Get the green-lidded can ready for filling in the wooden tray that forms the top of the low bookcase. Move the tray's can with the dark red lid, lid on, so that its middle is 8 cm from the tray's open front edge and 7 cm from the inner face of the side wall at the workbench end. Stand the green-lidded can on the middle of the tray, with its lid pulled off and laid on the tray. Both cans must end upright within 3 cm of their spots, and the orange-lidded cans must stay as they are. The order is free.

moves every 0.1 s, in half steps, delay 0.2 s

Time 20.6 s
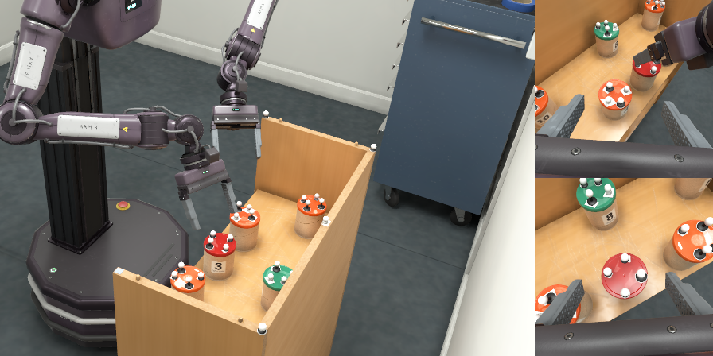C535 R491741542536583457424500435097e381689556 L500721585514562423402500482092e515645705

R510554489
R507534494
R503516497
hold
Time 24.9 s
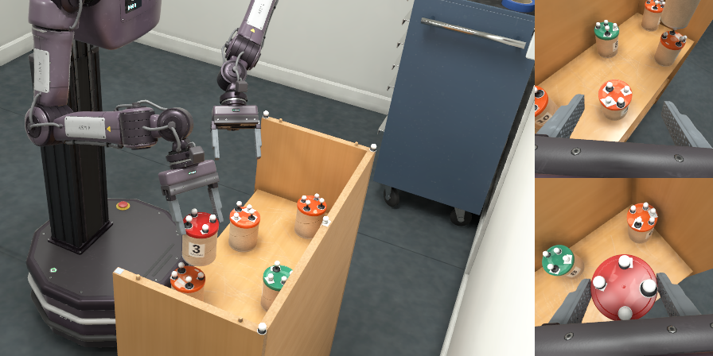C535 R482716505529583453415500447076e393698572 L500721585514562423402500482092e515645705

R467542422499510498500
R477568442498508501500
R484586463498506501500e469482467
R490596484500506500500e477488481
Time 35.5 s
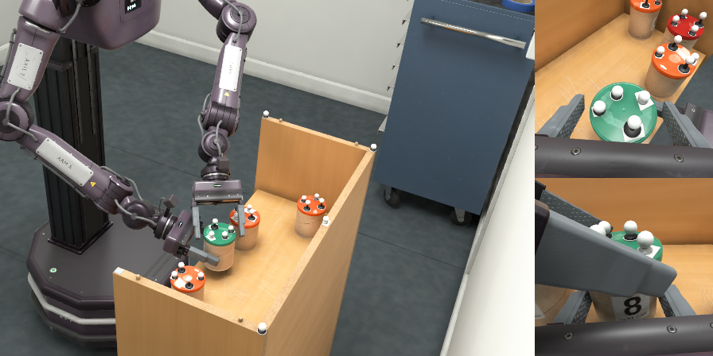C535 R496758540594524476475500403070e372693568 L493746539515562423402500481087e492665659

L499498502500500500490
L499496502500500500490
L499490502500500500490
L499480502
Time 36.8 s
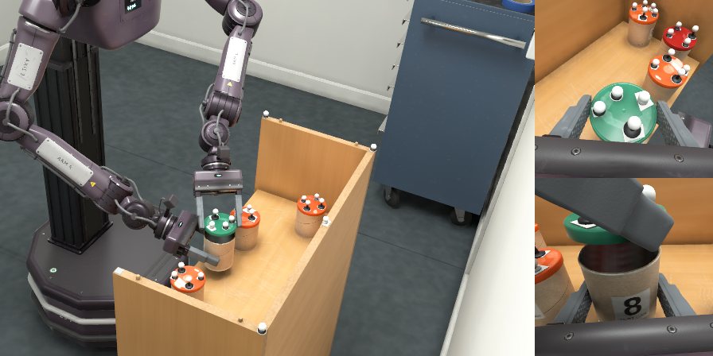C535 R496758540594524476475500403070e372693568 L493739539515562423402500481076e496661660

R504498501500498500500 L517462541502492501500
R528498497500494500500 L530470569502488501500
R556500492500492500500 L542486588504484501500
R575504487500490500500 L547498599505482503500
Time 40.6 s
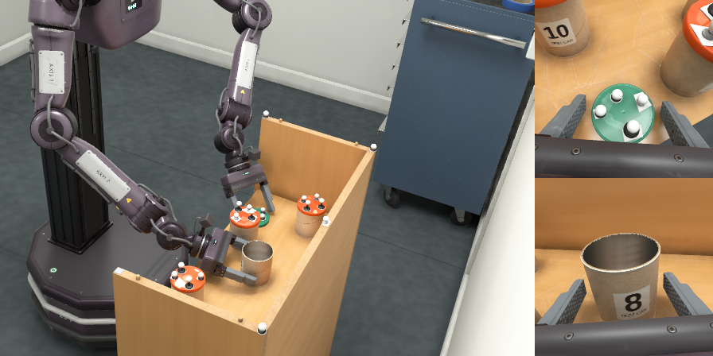C535 R514764537596524484483500401092e392695565 L516768591542571444419501441089e503669690

R421446514503500518500e398458467 L479410524487476491517
R437430512505498526500e413442452 L481410522487474489500
R461416508506498531515e438434444 L482420519489476488522
R481410507507500533500 L485434514492482492500
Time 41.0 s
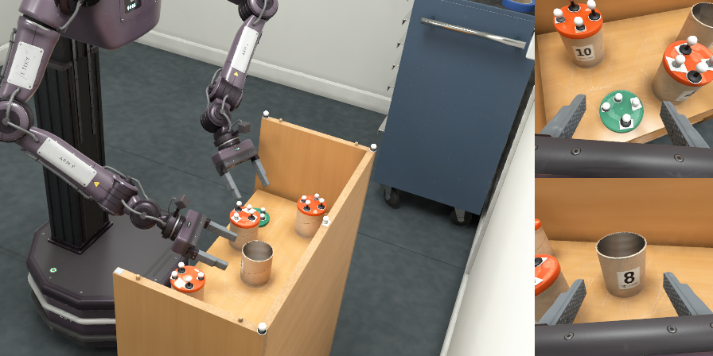C535 R497752539591537485483500401092e369686558 L511748596555564446430501429089e507665697

R497414505504500530518 L490458509495488495500
R504426501502500522500 L495480505497494497500
R506450498502500514500
R502476499
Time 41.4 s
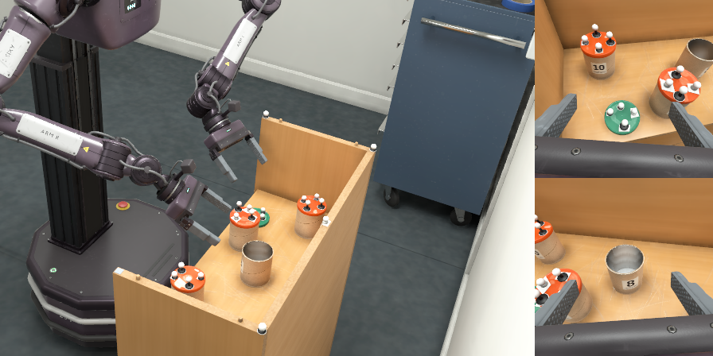C535 R495735540581557486483500401110e365674547 L509739598563559449437501423110e509662696

hold
hold
hold
hold
hold
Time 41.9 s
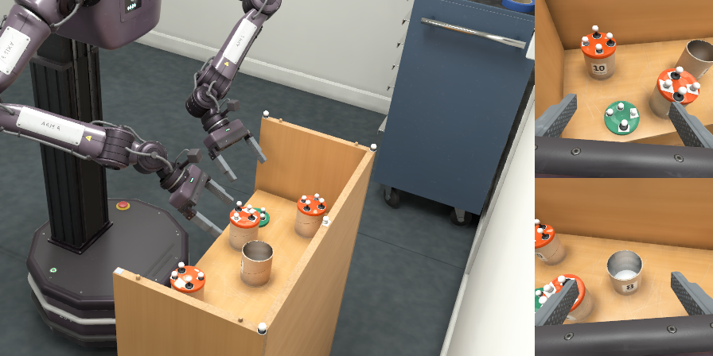C535 R495732540580559487484500401110e365672545 L509739598563559449437501422110e509661695

R501498504
hold
hold
hold
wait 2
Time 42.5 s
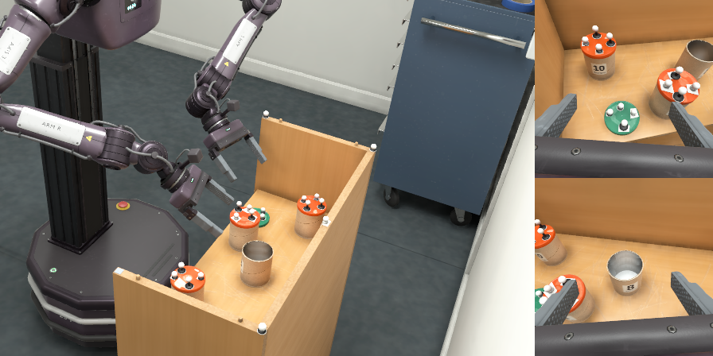C535 R496732540580559487484500401110e365673545 L509739598563559449437501422110e509661695

hold
hold
hold
hold
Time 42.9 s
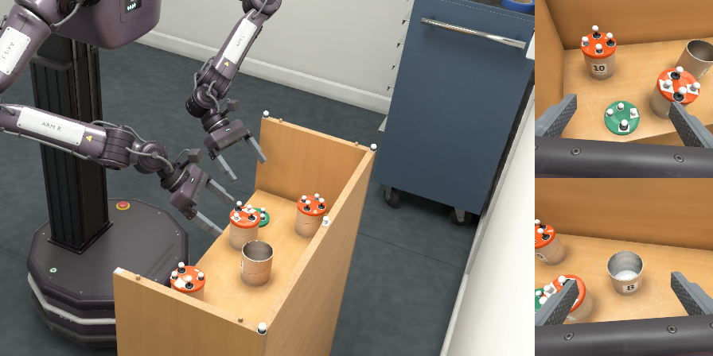C535 R496732540580559487484500401110e365673545 L509739598563559449437501422110e509661695

hold
hold
hold
hold
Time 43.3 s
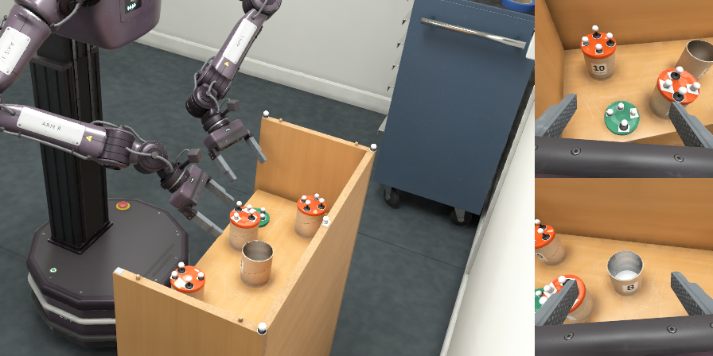C535 R496732540580559487484500401110e365673545 L509739598563559449437501422110e509661695

done
